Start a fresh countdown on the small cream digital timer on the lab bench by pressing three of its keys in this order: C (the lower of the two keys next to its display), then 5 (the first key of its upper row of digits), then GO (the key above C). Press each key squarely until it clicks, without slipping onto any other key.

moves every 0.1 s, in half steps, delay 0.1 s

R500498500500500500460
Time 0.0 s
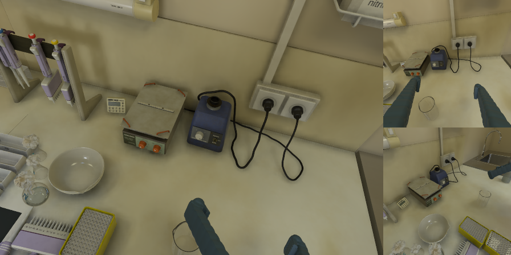C548 R543629301502562578595523479190e519457209

R491496508499496502460
R476494524498492506460
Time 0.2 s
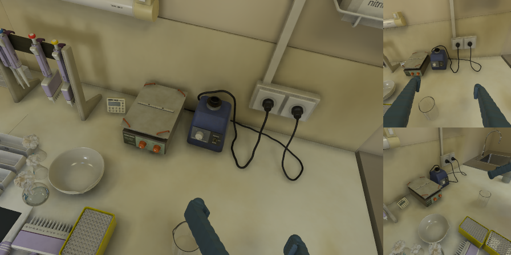C548 R543629302501562578595524480172e519457209

R454492546497484510460
R431488570494476511460
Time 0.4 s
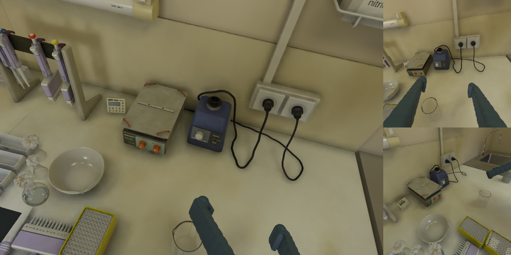C548 R540629305497563578595526483144e518457210

R419490583491470510460
R412490590489466509460
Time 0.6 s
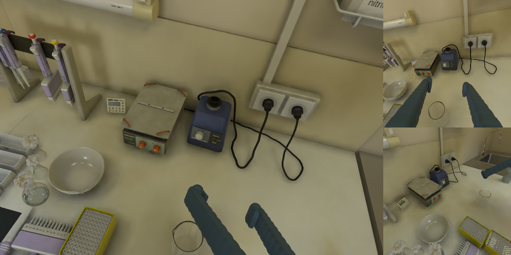C548 R529628316484566574595530494094e513457218

R412490590486466506460
R412492590485468501460
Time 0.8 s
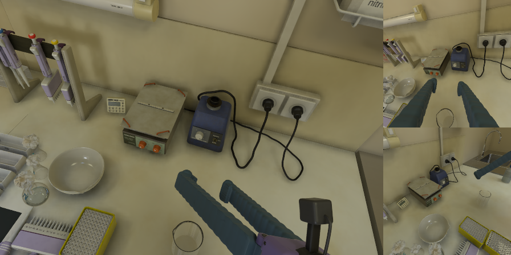C548 R520627326473570567595532504054e509457225

R410494591485470495460
R412496590485472493462
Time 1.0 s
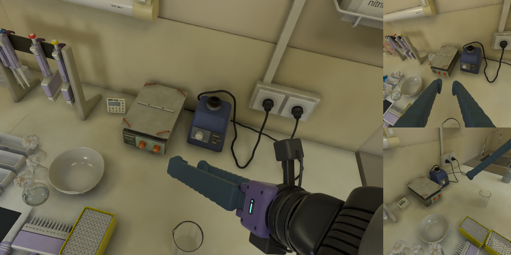C548 R510627336467575558594531513016e502457232

R416498586487476489500
R416500586487478487500
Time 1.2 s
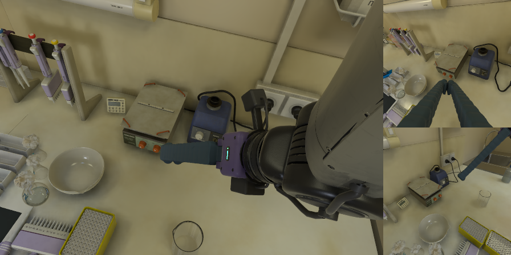C548 R501627346465580549594528521000e496458240

R417500587488480486500
R419504588488482484500
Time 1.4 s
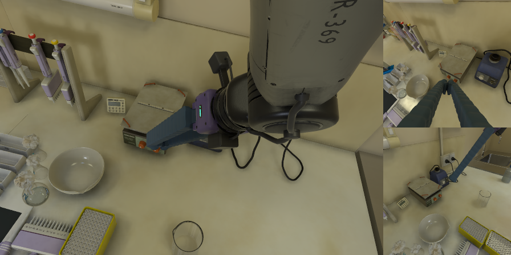C548 R492628356466584541593524527000e489460248

R417508587492486480500
R414512590494490479500
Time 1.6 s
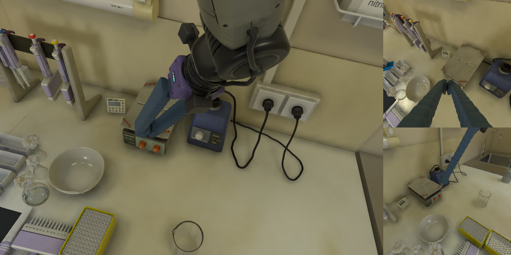C548 R486629363469588536593521531000e485461251

R414516592497492478500
R418524593498492479500
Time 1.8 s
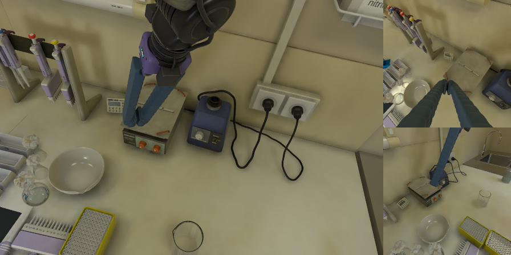C548 R474632376477592531593512535000e473465263

R420532592500496479500
R425542589503498478500
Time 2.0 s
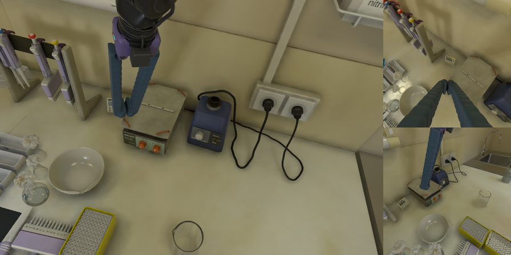C548 R465636386484595528593505537000e465470271

R431552583504500480500
R443564572506502483500
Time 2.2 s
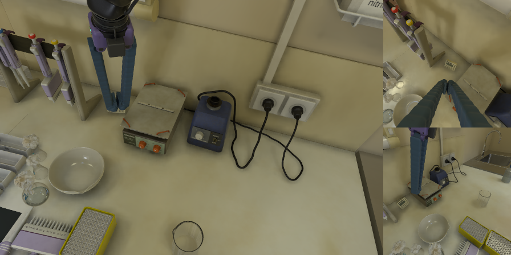C548 R460640393490595528593499538000e461473274

R463570555505504485500
R480564536504506489500
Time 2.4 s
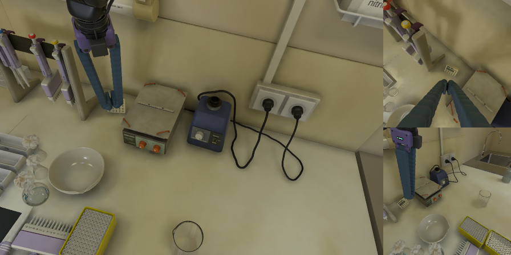C548 R454650402497596528593492537000e451484285

R493552517505504491500
R500536506504504495500
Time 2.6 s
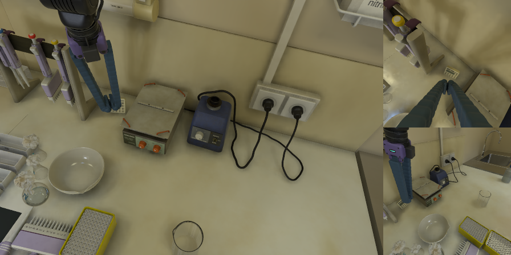C548 R452655405500596528593489535000e450486287

R503520499503502497500
hold
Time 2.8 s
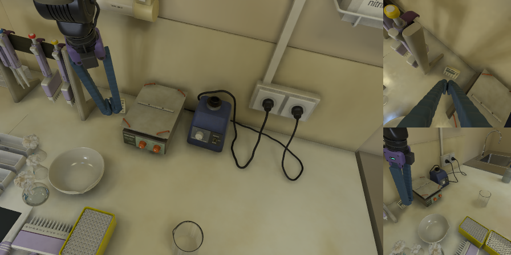C548 R453658405502596529593488534000e448489289

hold
hold
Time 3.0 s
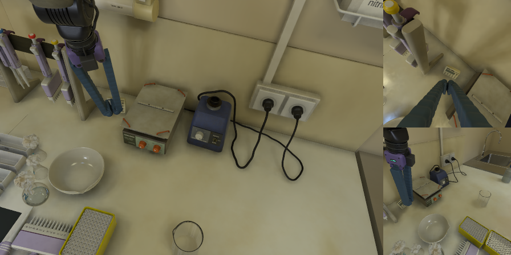C548 R453659405503596529593487534000e448489289

hold
hold
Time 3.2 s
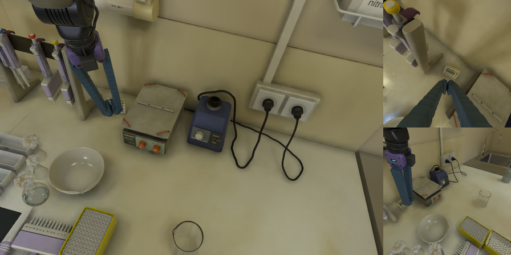C548 R453659405503596529593487534000e448489289

hold
R501494498
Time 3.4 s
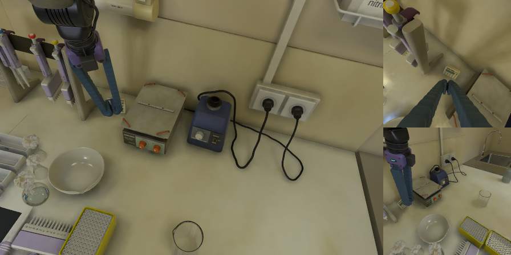C548 R453659405503596529593487534000e448489289

R499492497
hold
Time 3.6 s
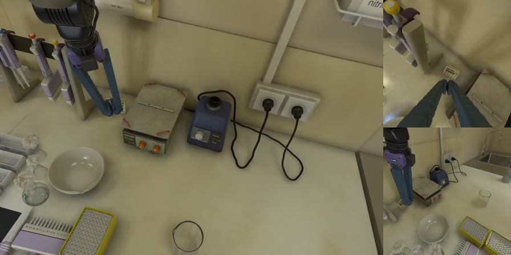C548 R453659405503596529593487534000e448489289

hold
hold
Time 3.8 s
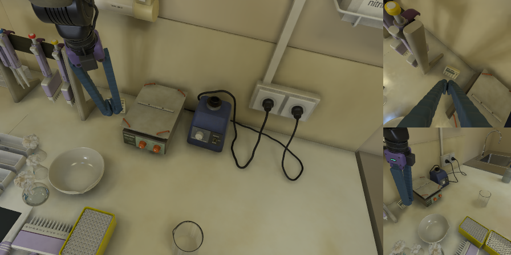C548 R453658405503596529593487534000e448489289

R513530498
R523558499
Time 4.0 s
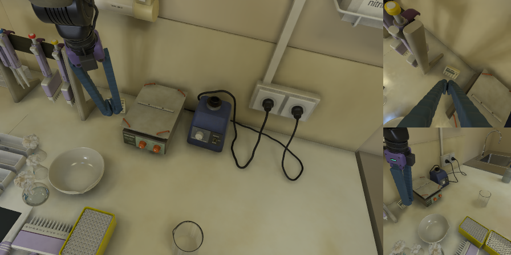C548 R453659405503595530593487534000e448489289

R520554509
R509528518
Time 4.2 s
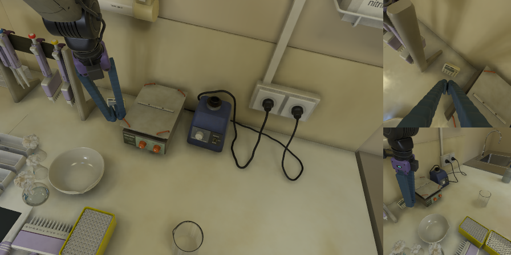C548 R456667405503596529593487534000e449493292

R500506540
R498500558
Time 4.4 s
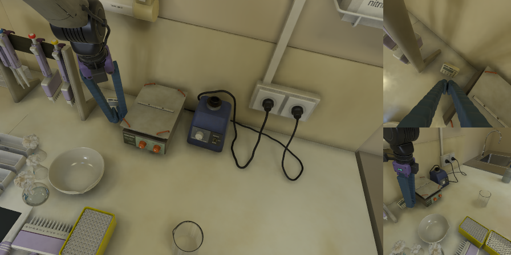C548 R456669408503596529593487534000e450496294

R499502542
R499498510
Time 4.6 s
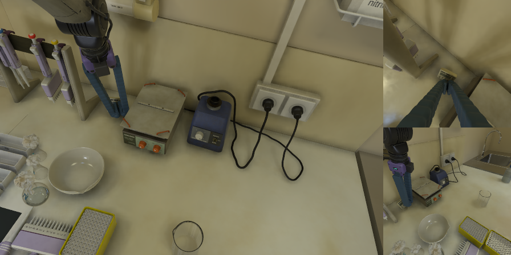C548 R456670415503596528593487534000e450501297

R500488479
R497486463
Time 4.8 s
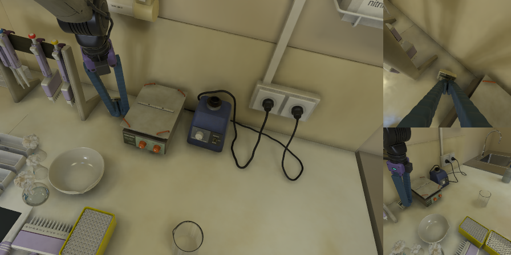C548 R456669414503596529593487534000e450501297

R485494462
R469500467
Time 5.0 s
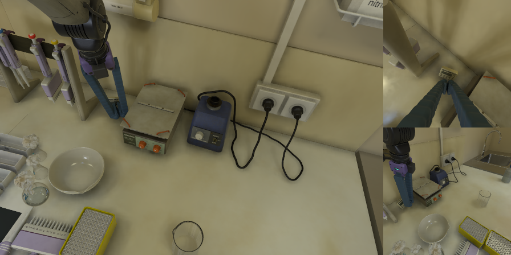C548 R456669411503595530593487534000e450499296

R458508474
R457512484
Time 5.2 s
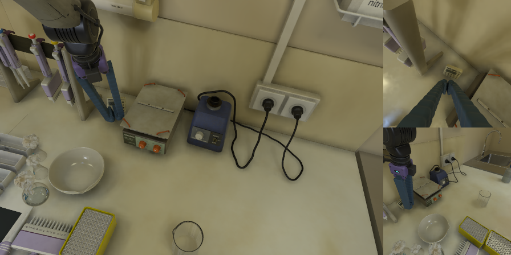C548 R450670407503595530593486534000e446496294

R468508490
R480502496
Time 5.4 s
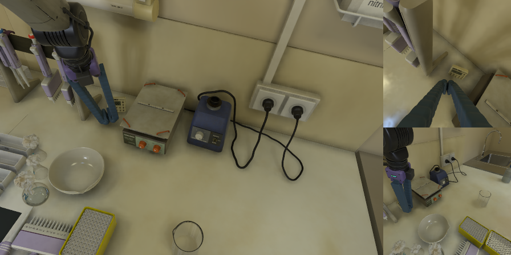C548 R447671406503595530593486534000e444496294

R492498498
hold
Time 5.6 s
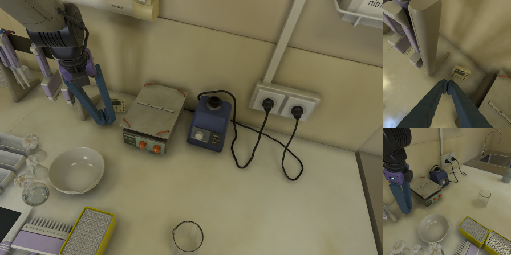C548 R446672406503595530593486534000e443497294

hold
hold
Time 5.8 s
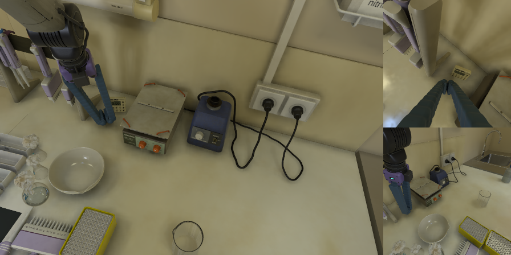C548 R446672406503596529593487534000e444497294

R497498530
R492498558
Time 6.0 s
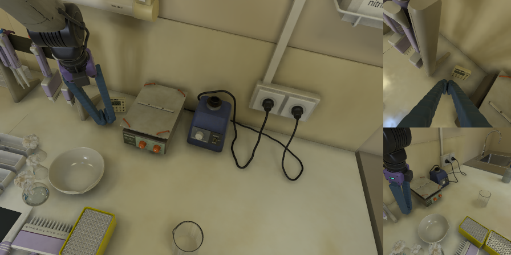C548 R446672406503595530593487534000e444497294

R495500542
R499496510
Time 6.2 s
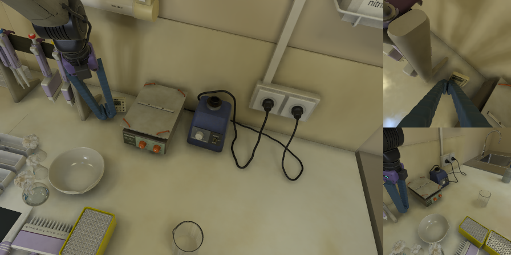C548 R445673414503596528593487534000e443503298

R502486480
R507486466
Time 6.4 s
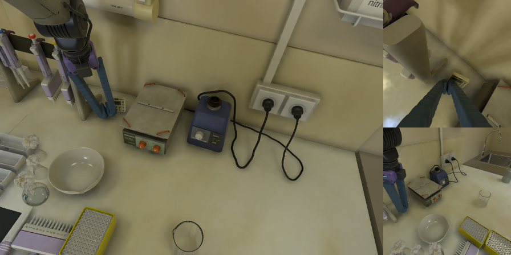C548 R445671412503596529593487534000e443501297

R521486469
R538480481
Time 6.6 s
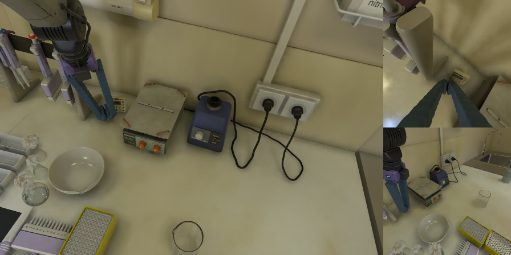C548 R446671410503595530593487534000e443499296

R544478493
R543482503
